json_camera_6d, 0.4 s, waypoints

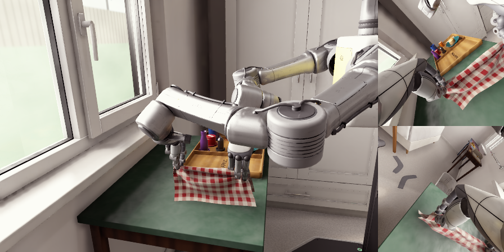R 159 148 833, 1 89 45, -29 43 -85, 0, tips 17 40 133, 25 53 135, 5 49 134, -11 47 60. L -37 124 887, 2 89 45, -29 43 -85, 0, tips 18 -47 132, 26 -60 136, 7 -55 135, -11 -47 60. Base. Camera 1242, -5 -96 -29
{"right": {"position": [0.159, 0.148, 0.833], "rotation": [0.957, 0.117, -0.264, -0.289, 0.432, -0.855], "gripper": 0.000, "thumb": [0.017, 0.040, 0.133], "index": [0.025, 0.053, 0.135], "middle": [0.005, 0.049, 0.134], "ring": [-0.011, 0.047, 0.060]}, "left": {"position": [-0.037, 0.124, 0.887], "rotation": [0.957, 0.116, -0.267, -0.291, 0.433, -0.853], "gripper": 0.000, "thumb": [0.018, -0.047, 0.132], "index": [0.026, -0.060, 0.136], "middle": [0.007, -0.055, 0.135], "ring": [-0.011, -0.047, 0.060]}, "base": [0.000, 0.000, 0.000]}

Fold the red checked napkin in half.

{"right": {"position": [0.167, 0.154, 0.862], "rotation": [0.957, 0.084, -0.278, -0.282, 0.488, -0.826], "gripper": 0.000, "thumb": [0.018, 0.055, 0.128], "index": [0.022, 0.042, 0.131], "middle": [0.005, 0.042, 0.130], "ring": [-0.011, 0.047, 0.060]}, "left": {"position": [-0.029, 0.136, 0.917], "rotation": [0.957, 0.089, -0.277, -0.284, 0.488, -0.826], "gripper": 0.000, "thumb": [0.018, -0.060, 0.126], "index": [0.023, -0.048, 0.131], "middle": [0.006, -0.046, 0.130], "ring": [-0.011, -0.046, 0.061]}, "base": [0.000, 0.000, 0.000]}
